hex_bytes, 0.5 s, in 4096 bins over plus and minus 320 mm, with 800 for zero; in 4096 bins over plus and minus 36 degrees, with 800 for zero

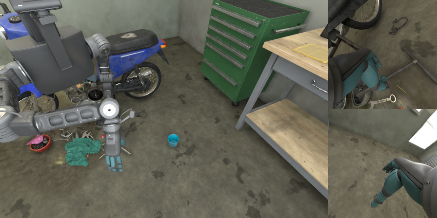R -182 646 348, 7 100 6, -2 7 -100, 96, tips 15 -12 123, 21 106 124, 4 106 125, -13 107 122. L -469 1281 1048, -18 98 -11, -17 -14 -98, 15, tips 17 -26 106, 17 -68 107, 6 -43 74, -10 -40 66. Base. Camera 1370, 0 72 70, 100 0 0

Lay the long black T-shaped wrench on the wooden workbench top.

7F280F8D78008008000008008008008008008008008008008008008008237E48D5800800800D69800800800800800800800800800800800800800800800
